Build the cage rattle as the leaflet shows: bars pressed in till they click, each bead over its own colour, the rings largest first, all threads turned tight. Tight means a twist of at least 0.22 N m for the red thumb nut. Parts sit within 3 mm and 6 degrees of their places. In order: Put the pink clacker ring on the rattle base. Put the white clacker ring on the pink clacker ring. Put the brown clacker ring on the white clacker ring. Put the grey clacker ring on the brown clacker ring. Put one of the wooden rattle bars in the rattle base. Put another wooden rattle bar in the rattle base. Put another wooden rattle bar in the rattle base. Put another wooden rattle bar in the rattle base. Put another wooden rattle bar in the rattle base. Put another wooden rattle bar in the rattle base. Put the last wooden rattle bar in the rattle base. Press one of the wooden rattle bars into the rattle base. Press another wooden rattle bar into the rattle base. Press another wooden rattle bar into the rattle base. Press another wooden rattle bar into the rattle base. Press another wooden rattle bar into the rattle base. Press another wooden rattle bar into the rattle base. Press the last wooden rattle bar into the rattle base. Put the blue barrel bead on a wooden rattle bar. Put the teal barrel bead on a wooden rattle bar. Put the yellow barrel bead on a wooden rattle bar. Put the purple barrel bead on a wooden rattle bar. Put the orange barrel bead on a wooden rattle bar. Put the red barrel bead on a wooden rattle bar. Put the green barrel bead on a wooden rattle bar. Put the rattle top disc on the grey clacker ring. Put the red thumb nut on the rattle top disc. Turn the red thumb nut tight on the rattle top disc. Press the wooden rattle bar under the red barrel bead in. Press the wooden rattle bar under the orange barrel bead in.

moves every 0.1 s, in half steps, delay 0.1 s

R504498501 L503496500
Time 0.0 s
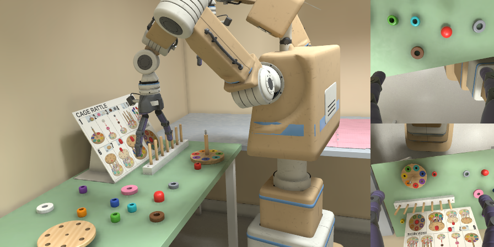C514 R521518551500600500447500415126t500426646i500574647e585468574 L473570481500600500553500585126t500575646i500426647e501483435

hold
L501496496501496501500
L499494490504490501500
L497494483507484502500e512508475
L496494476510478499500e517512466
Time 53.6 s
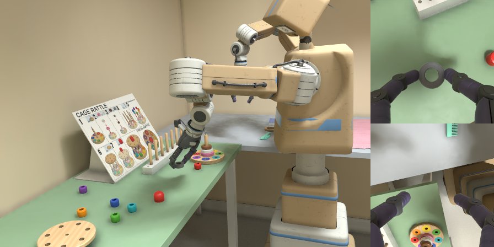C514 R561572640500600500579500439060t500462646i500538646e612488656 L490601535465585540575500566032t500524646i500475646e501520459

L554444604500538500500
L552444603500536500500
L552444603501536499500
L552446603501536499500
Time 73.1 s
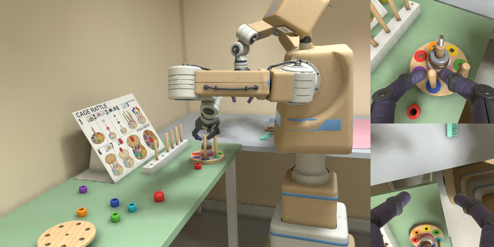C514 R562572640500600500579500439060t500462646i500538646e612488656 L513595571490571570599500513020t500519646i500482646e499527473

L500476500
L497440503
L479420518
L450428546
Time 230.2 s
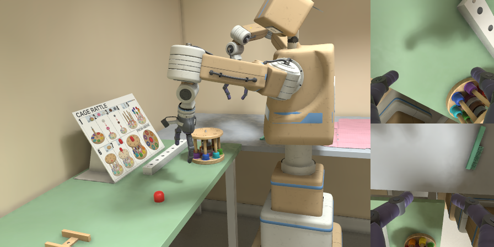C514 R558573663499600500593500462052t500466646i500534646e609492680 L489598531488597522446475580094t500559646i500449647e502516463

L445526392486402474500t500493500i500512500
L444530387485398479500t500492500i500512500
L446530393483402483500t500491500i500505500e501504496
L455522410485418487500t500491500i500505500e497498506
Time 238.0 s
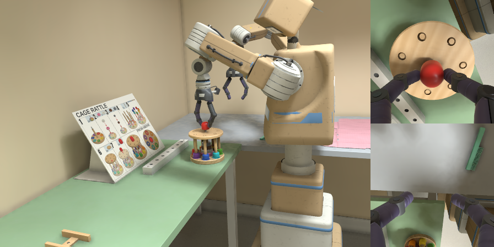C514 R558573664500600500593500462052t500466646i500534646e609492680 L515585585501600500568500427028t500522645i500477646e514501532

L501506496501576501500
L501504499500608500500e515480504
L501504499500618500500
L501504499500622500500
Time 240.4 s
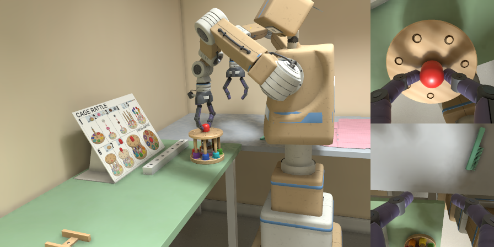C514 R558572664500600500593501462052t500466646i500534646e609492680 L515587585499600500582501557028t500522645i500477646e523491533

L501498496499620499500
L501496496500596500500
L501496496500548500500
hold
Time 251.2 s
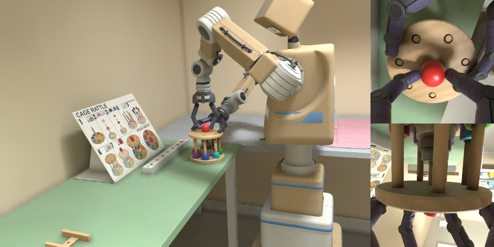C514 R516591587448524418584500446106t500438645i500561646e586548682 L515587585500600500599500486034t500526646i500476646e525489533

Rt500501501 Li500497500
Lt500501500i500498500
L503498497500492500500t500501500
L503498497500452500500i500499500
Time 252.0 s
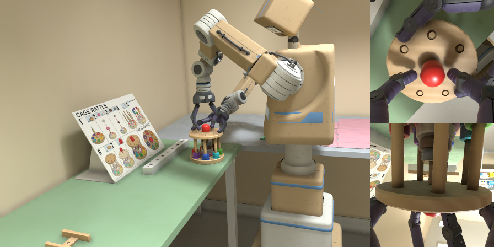C514 R516591587448524418584500446106t500438646i500561646e586548682 L515587585499600500587500549041t500529646i500471646e521493532

L503498497500380500500
Ri500497501 L501498496500382500500
Rt500501501 L501498496500380500500
L501498499500378500500
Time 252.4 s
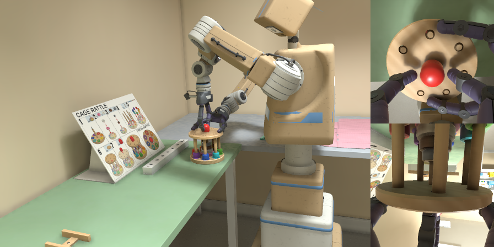C514 R516591587447524418584500446106t500438646i500561647e586548682 L515587585500600500519500598041t500529646i500471646e517498532

L501498499500380500500
L501498496499380501500e497512506
Rt500501500 L501498496499380501500e500506506
L501498499500384500500e503502506
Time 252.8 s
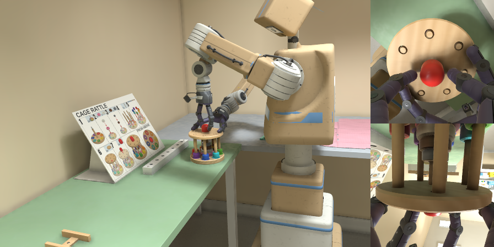C514 R516591587448524418584500446106t500438647i500561647e586548682 L515587585500600499437500578041t500529646i500471646e515501532

L501498499500382500500e503500503
L500498497500380500500e501502501
Rt500501500 L500498497500382500500e501500501
L500498497500380500500e501500501
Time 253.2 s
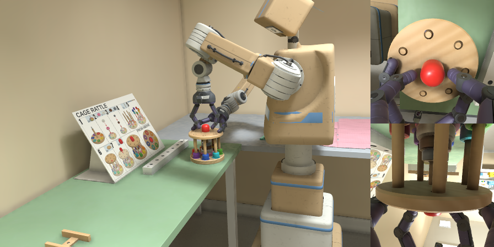C514 R516591587447524418584500446106t500438646i500561647e586548682 L515587585500600500400500503041t500529646i500471646e515501532

L501498499500380500500e499504501
L503498497500382500500e499504501
L500498497500382500500e500500500
L500498497500382500500e500500500
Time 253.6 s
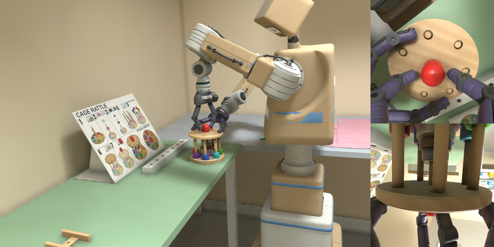C514 R516591587448524418584500446106t500438646i500561647e586548682 L515587585500600500433500426041t500529646i500471646e515501532

L500498497500382500500e499502499
Rt500501500 L503498497500380500500e497504500
L501498499500378500500e500500500
L500498497501380501500
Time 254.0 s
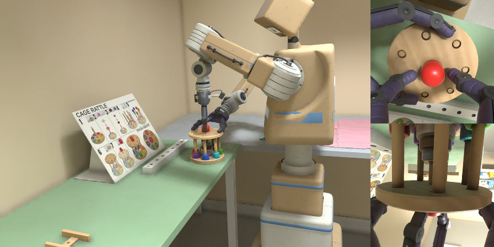C514 R516591587448524418584500446106t500438646i500561647e586548682 L515587585501600500513500401041t500529646i500471646e515501532

L500498497501390501500
L501498496500430500500
hold
L501498496500496500500
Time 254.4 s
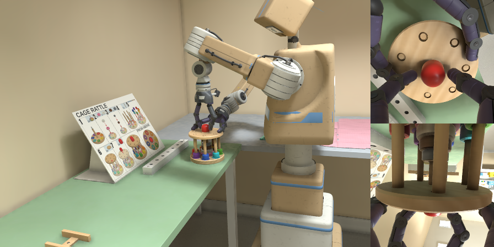C514 R516591587448524418584500446106t500438646i500561647e586548682 L515587585500600500569500428041t500529646i500471646e513504532

hold
hold
Lt500495500i500506500
Lt500499500i500502500
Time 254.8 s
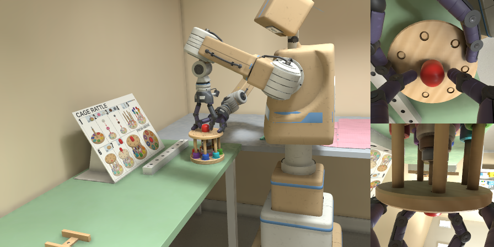C514 R516591587448524418584500446106t500438646i500561647e586548682 L515587585500600500570500428039t500528646i500472646e513504532

Lt500495499i500508498
Rt500502500 Lt500496500i500505500
hold
Lt500499500i500502500
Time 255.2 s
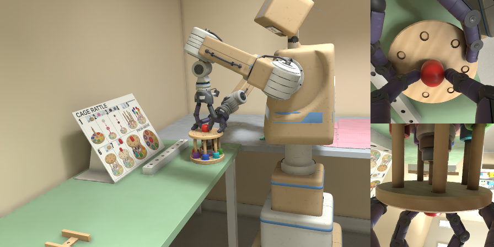C514 R516591587448524418584500446106t500438646i500561647e586548682 L515586585500600500570500428031t500524646i500477647e513504532

Lt500495498i500510497
Lt500490497i500517494
Ri500496500 L501500499500508500500t500488496i500518493
L501498499500548500500t500487496i500519493e507488499
L500498497500592500500
Rt500502501 L501498496500614500500
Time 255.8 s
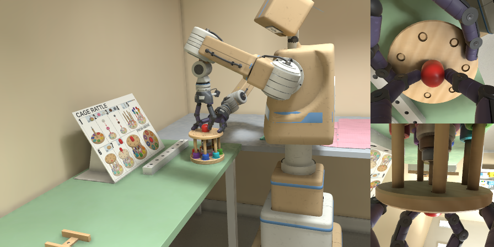C514 R516591587448524418584500446106t500438646i500561646e586548682 L515587585500600500552500414028t500523645i500478646e515501532

L501498496500618500500i500518494e516478502
Ri500496501 L500498497500618500500
L501498499501620499500
L501498499501620499500e517478503
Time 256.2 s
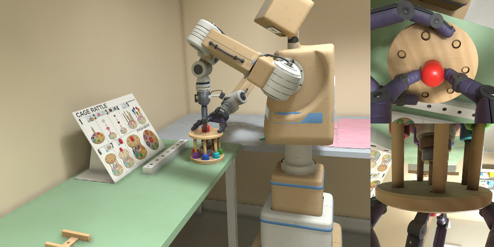C514 R516591587447524418584500446106t500438646i500561646e586548682 L515587585500600500468500405028t500523645i500478646e518497532

L500498497500618500500
L500498497500620500500
Ri500496502 L501498496500620500500
L501498496501618501500
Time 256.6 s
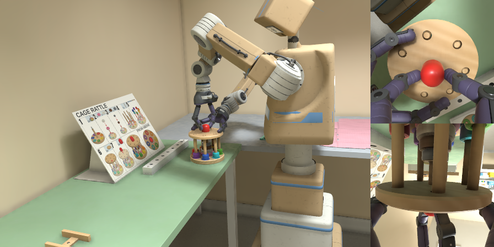C514 R516591587447524418584500446106t500438646i500561646e586548682 L515587585501600499408500462028t500523645i500478646e522492533

L501498499501620499500e511492503
L500498497501620499500e503500503
L500498497500618500500e499504501
L501498499501620501500e499504501
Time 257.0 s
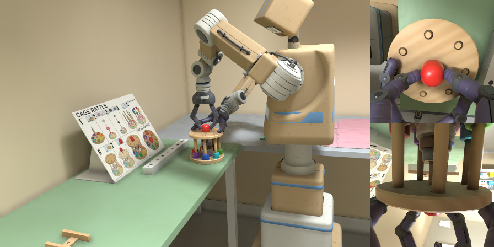C514 R516591587448524418584500446106t500438646i500561647e586548682 L515587585500600499411501546028t500523645i500478646e523491533

Ri500496500 L501498499500618500500
L500498497500620500500e503498503
L501498496500620500500e497502500
L500498497501618499500e493506498
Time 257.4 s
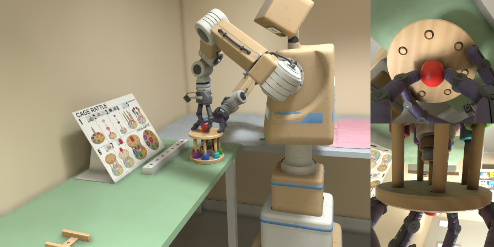C514 R516591587448524418584500446106t500438646i500561647e586548682 L515587585500600499477501597028t500523645i500478646e523491533

L500498497500618500500e499502499
L500498497500618500500e501500501
L503498497500622500500e500500500
L500498497501620499500e499500499
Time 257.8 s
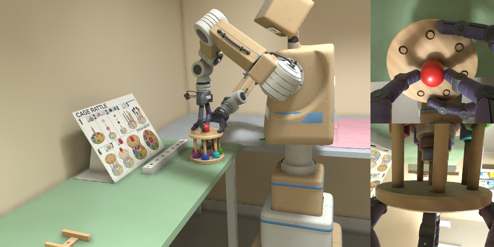C514 R516591587447524418584500446106t500438646i500561646e586548682 L515587585499600500558501581028t500523645i500478646e523491533

L500498497501622499500e497502500
L501498499500620500500e499504501
L501498499500612500500
L500498497500572500500
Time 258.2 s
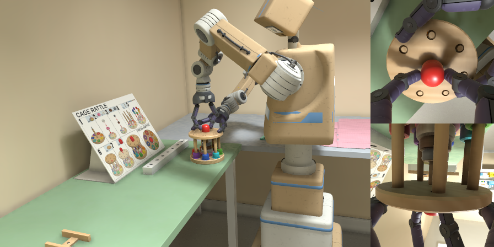C514 R516591587447524418584500446106t500438646i500561646e586548682 L515587585500600500600500508028t500523645i500478646e524491533

L500498497500526500500
Ri500496501
hold
Lt500491497i500514495
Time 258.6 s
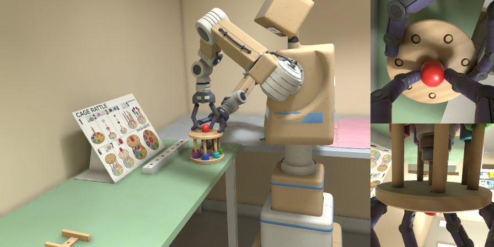C514 R516591587447524418584500446106t500438646i500561647e586548682 L515587585500600500599500487030t500524646i500478646e524490533

Rt500502500 Lt500497499i500505499
Lt500501500i500499500
Lt500503500i500497500
Lt500504500i500495500
hold
Li500497500
Lt500501500i500498500
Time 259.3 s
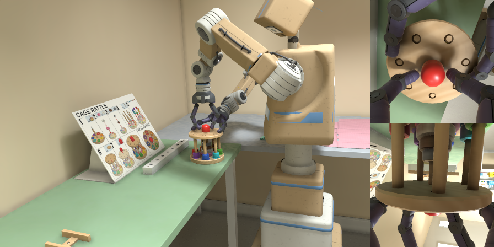C514 R516591587448524418584500446106t500438646i500561647e586548682 L515587585500600500599500487039t500528646i500473646e524490533

L503498497501492501500
L503498497501452501500
L500498497500410500500t500501500i500499500
L500498497500388500500
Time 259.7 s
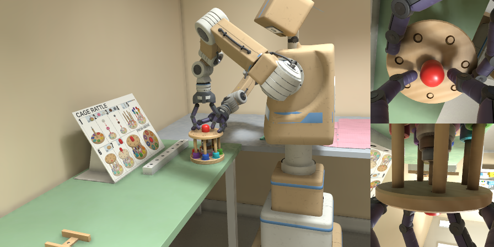C514 R516591587447524418584500446106t500438646i500561647e586548682 L515587585499600500600501510041t500529646i500472646e522491533

L501498496500382500500
Rt500502501 L501500496500378500500
L500498497500378500500
L501498499500382500500
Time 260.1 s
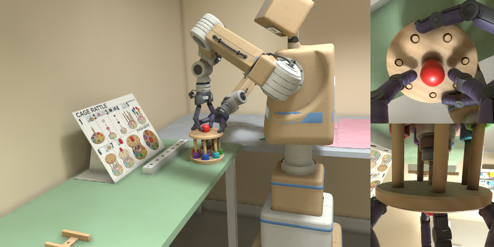C514 R516591587447524418584500446106t500438646i500561647e586548682 L515587585500600500558500581042t500530646i500471646e518496532

L503498497500380500500
L503498497500382500500
L503498497499380501500e493518504
L500498497499380501500e500508506
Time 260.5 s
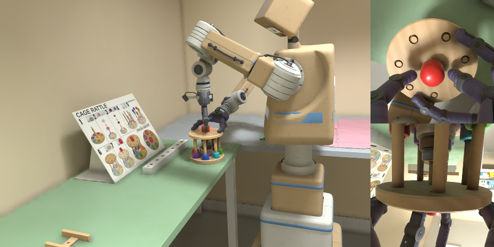C514 R516591587447524418584500446106t500438646i500561647e586548682 L515587585500600500476500597042t500530646i500471646e515501532

L501498499500380500500e501502504
Rt500502500 L501498499500380500500e500502503
L501498496500380500500e501502504
L500498497500382500500e501502501
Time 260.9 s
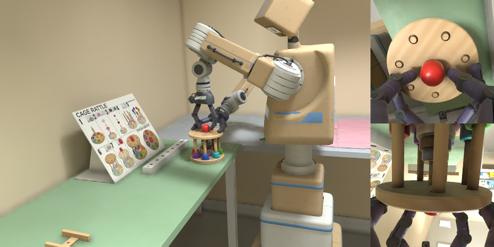C514 R516591587447524418584500446106t500438646i500561647e586548682 L515587585500600499411500545042t500530646i500471646e515501533

L500498497500380500500e500504503
L501498499500380500500e501500501
L501498499500382500500e500502503
L500498497500380500500e499504501
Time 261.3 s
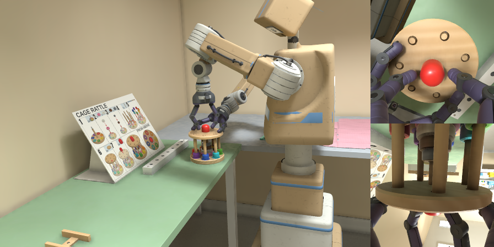C514 R516591587448524418584500446106t500438646i500561647e586548682 L515587585500600500408500461042t500530646i500471646e515501533

L500498497500380500500e500500500
L501500496500380500500e500502500
L503498497500380500500e500502500
L500498497500382500500e500500500
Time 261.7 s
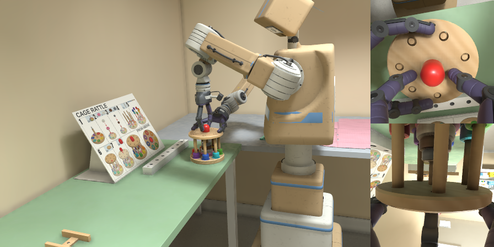C514 R516591587447524418584500446106t500438646i500561647e586548682 L515587585500600500470500405042t500530646i500471646e515501532

L500498497500380500500
L500498497500380500500e494508500
L500498497500386500500e499502499
L503498497501430501500
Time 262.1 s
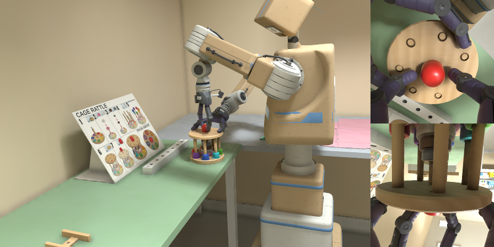C514 R516591587448524418584500446106t500438646i500561647e586548682 L515587585500600500553500415042t500530646i500471646e514502532

L503498497
L501498496500496500500
L500498497
hold
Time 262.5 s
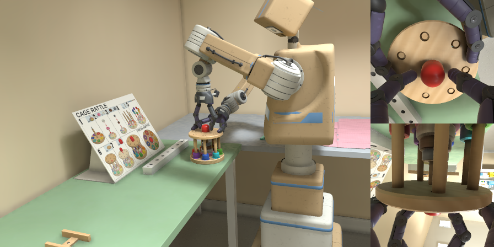C514 R516591587447524418584500446106t500438646i500561647e586548682 L515587585500600500570500428042t500530646i500471646e514502532

Lt500495500i500505500
Lt500499500i500502500
Lt500495499i500508498
Lt500496500i500504500
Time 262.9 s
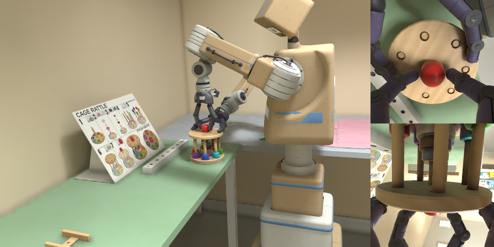C514 R516591587447524418584500446106t500438646i500561647e586548682 L515587585500600500570500428035t500527645i500475646e514502532

Li500504501
Lt500500501i500501500
Lt500495498i500509497
Ri500495502 Lt500490496i500516494
L500498497500508500500t500488496i500518494
Ri500495501 L500498497500548500500t500488496i500518494
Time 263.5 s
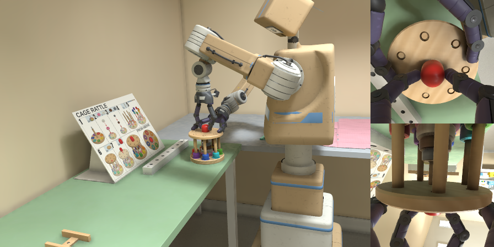C514 R516591587447524418584500446106t500438646i500561647e586548682 L515587585500600500569500428029t500524645i500478646e514502532

L501496499500592500500
L503496497500614500500e516476502
L500498497501618499500
L500498497501620499500
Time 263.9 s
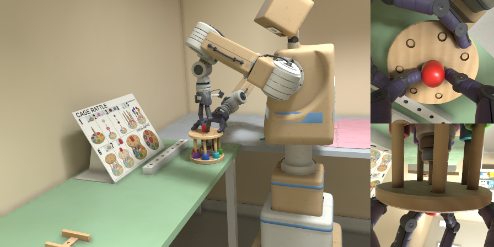C514 R516591587448524418584500446106t500438646i500561647e586548682 L515587585500600500512500401029t500524645i500479646e517498532

L501496496500620500500e520478503
L501496499501618501500
L500498497500620500500
Rt500503501 L500498497500618500500e523480506
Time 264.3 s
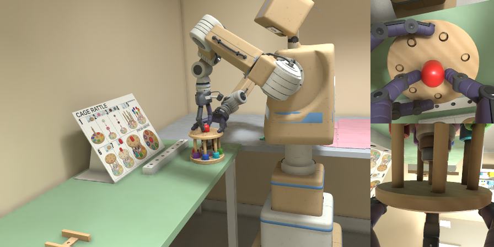C514 R516591587448524418584500446106t500438646i500561647e586548682 L515587585500600500432500427029t500524645i500479646e520494533

Ri500496500 L500498497500620500500e517486506
L500496497500620500500
L500496497501620499500e501500501
L501498499501620499500e497504500
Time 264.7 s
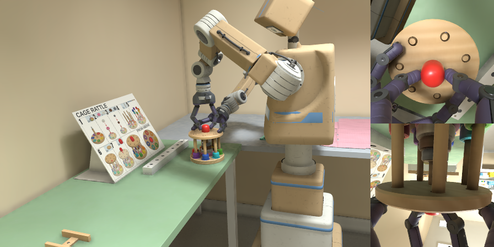C514 R516591587447524418584500446106t500438646i500561646e586548682 L515587585500600499400500504029t500524645i500478646e523491533

Ri500496501 L501498499500620500500e497504500
L501498499501622501500e501500501
L501498499501620501500e500500500
L500498497500618500500e500500500
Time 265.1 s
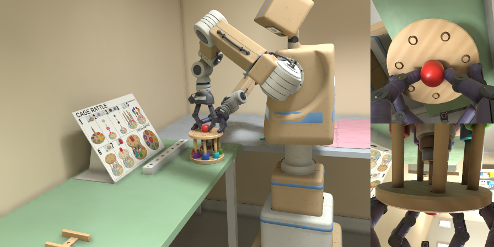C514 R516591587447524418584500446106t500439646i500561646e586548682 L515587585500600499438500579029t500523645i500478646e523491533

L501498499500620500500e499502501
L501498499500620500500e500502500
L501498499501622499500e501500499
L501498499501622499500e500500500
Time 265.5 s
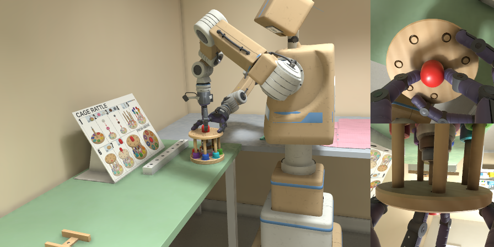C514 R516591587447524418584500446106t500439646i500561646e586548682 L515587585499600500520501598029t500523645i500478646e523491533

Rt500502500 L501496499500620500500e496502499
L501498499500620500500e497504500
L501498499500618500500e500500500
L503496497500620500500e499500499
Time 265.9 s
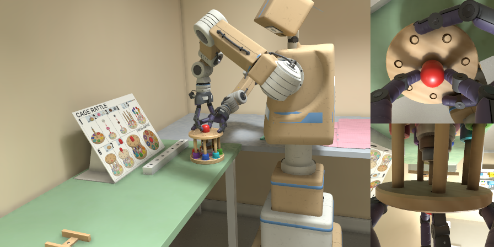C514 R516591587447524418584500446106t500438646i500561646e586548682 L515587585500600500587500549029t500523645i500478646e523491533

L500498497500614500500
L500498497501574499500
hold
Ri500495501 L500496497500504500500
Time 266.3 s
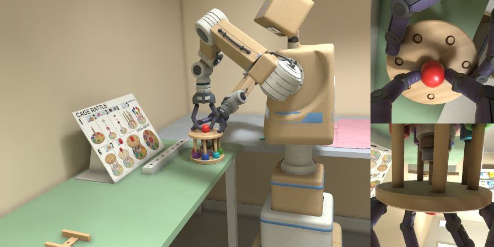C514 R516591587447524418584500446106t500438646i500561646e586548682 L515587585500600500599500487029t500523645i500478646e524490533

hold
Ri500495502
Lt500491498i500514496
Lt500497500i500505499
Lt500501500i500499500
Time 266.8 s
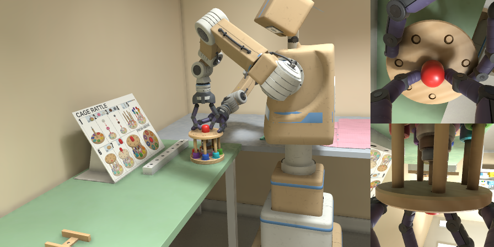C514 R516591587448524418584500446106t500438646i500561647e586548682 L515587585500600500599500487030t500524646i500478646e524490533

Ri500496501 Lt500503500i500497500
Lt500504500i500496500
Ri500496500
Lt500501500i500497500
Lt500501500i500497500
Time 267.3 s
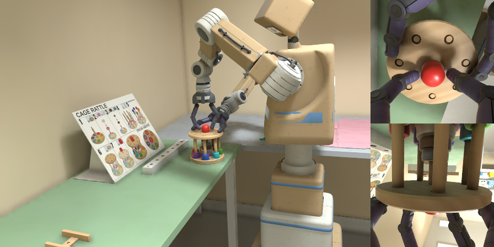C514 R516591587448524418584500446106t500438646i500561647e586548682 L515587585500600500599500487038t500528646i500473646e524490533

L503500497500492500500
L503502497500452500500t500501500
L500504497500408500500
L500502497500386500500
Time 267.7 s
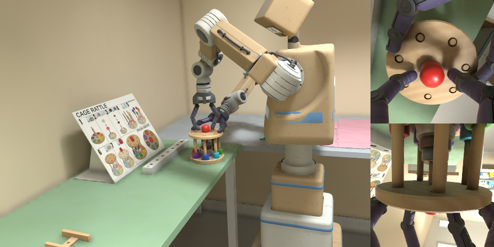C514 R516591587447524418584500446106t500438646i500561647e586548682 L515588585500600500598500520041t500529646i500471646e522492533

L501500496500380500500
L503498497500378500500
L500498497501380501500
Rt500503501 L503498497499378501500
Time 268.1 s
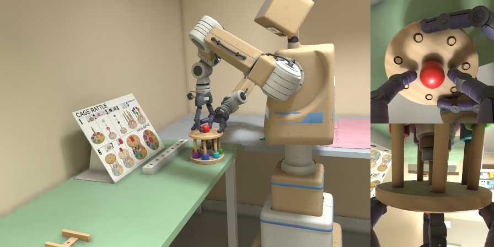C514 R516591587447524418584500446106t500438646i500561647e586548682 L515588585500600500548500588041t500529646i500471646e517497532

L503498497500378500500
L501498499500380500500
L500498497500380500500e496512504
L501498496499378501500
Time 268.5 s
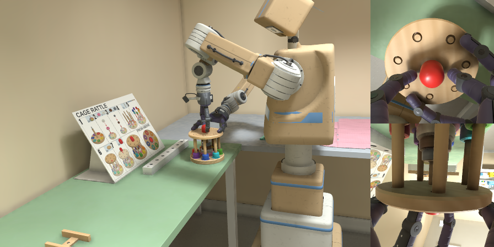C514 R516591587447524418584500446106t500439646i500561647e586548682 L515588585500600500463500593041t500529646i500471646e515501532

L503498497499376501500e501504504
L501500499500376500500e503500503
L500498497500380500500e501500501
Rt500502500 L501498496500380500500e500502500
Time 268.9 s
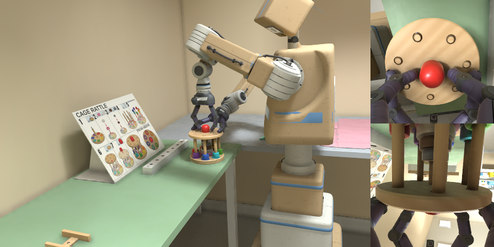C514 R516591587447524418584500446106t500439646i500561647e586548682 L515588585500600499405500530041t500529646i500471646e515502533

L500498497500380500500e499502499
L501498499500380500500e499504501
L501498499500378500500e499504501
L503498497500378500500e499502499
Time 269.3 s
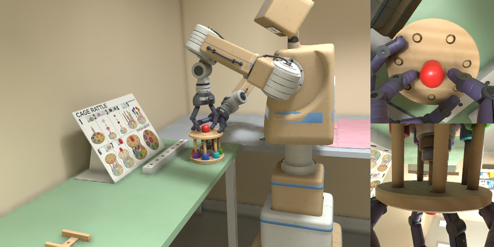C514 R516591587447524418584500446106t500438646i500561647e586548682 L515588585500600499416500446041t500529646i500471646e515502533

L500498497500378500500e499502499
L500498497500378500500e500500500
L500498497500386500500e499502499
L501498496500428500500
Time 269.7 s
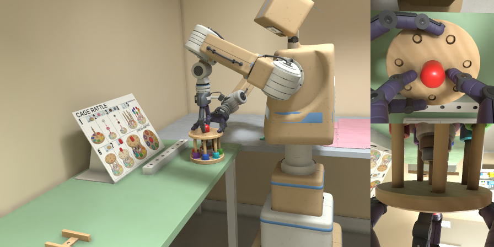C514 R516591587447524418584500446106t500438646i500561647e586548682 L515588585500600500486500401041t500529646i500471646e515502533

hold
hold
L501498499501500501500
Ri500496501
